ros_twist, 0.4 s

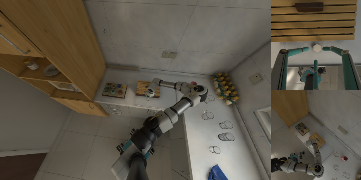R 268 -522 74, 6 -9 -99, -100 -8 -5, 58, tips 0 -35 199, 30 18 200, -31 17 200. Base. Head -46 59. Camera 44 -60 1077, 36 -37 -86, -72 -70 0

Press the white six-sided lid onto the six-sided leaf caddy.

twist: {linear: {x: -0.003, y: -0.002, z: -0.016}, angular: {x: 0.00, y: 0.01, z: 0.01}}
gripper: {position: 0.058}
thumb: {thumb_x: 0.000, thumb_y: 0.000, thumb_z: 0.000}
index: {index_x: 0.000, index_y: 0.000, index_z: 0.000}
middle: {middle_x: 0.000, middle_y: 0.000, middle_z: 0.000}
cmd_vel: {linear: {x: 0.000, y: 0.000}, angular: {z: 0.000}}
head: {pan: 0.00, tilt: 0.00}
